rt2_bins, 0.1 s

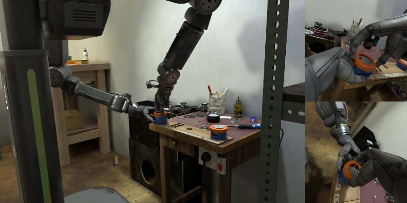R 386 -23 614, -2 -1 -100, 41 91 -2, 53, tips 13 6 105, 19 71 105, 5 72 105, -8 36 47, -18 35 43. L 384 -15 578, 8 -89 -44, -100 -9 0, 29, tips 13 -10 104, 13 -65 105, 5 -38 53, -8 -36 47, -19 -35 42. Base. Camera -233 -819 858, 58 79 -19, 80 -60 -4

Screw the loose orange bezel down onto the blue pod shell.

0 128 129 128 128 127 88 135 128 128 128 128 128 128 128 128 128 128 128 128 128 128 128 128 128 128 128 128 128 211 128 128 128 128 128 128 128 128 128 128 128 128 128 128 128 128 128 128
